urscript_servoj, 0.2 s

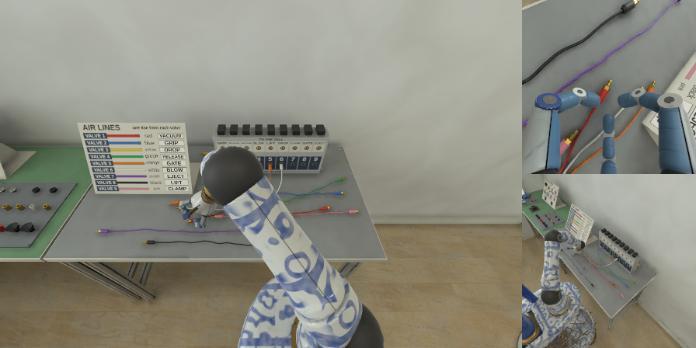R joints -50 46 -19 103 -99 -38 123, 446 407 886, 2 55 -84, 89 37 26, 29, tips 0 -22 133, 19 11 132, -20 11 133. Torso joints 571. Base. Head 0 48. Camera 18 151 1594, 67 0 -74, 0 -100 0
servoj([-0.8668, 0.7969, -0.3253, 1.8000, -1.7354, -0.6618, 2.1513])
rq_move(203)
set_thumb([0.000, -0.022, 0.133])
set_index([0.019, 0.011, 0.132])
set_middle([-0.020, 0.011, 0.133])
set_torso([0.571])
set_base([0.000, 0.000, 0.0000])
set_head([-0.0008, 0.8366])

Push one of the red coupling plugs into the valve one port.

servoj([-0.8462, 0.8536, -0.3203, 1.7196, -1.8141, -0.7427, 2.1077])
set_middle([-0.019, 0.011, 0.133])
set_head([-0.0025, 0.8366])
